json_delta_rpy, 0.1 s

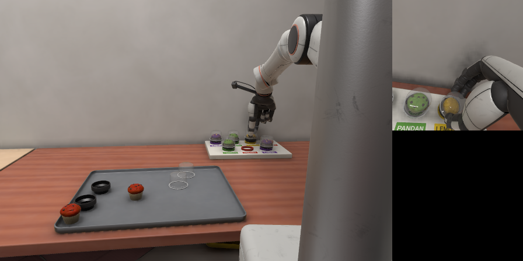R 954 30 877, 9 11 -99, 96 -28 6, 45, tips 21 32 177, 33 100 178, 9 98 178, -14 58 85, -31 58 76. Base. Camera -215 249 1143, 97 2 -22, 3 -100 0

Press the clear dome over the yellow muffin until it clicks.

{"arm": {"position": {"x": -0.3, "y": -0.3, "z": 1.9}, "grip": 0.23}}
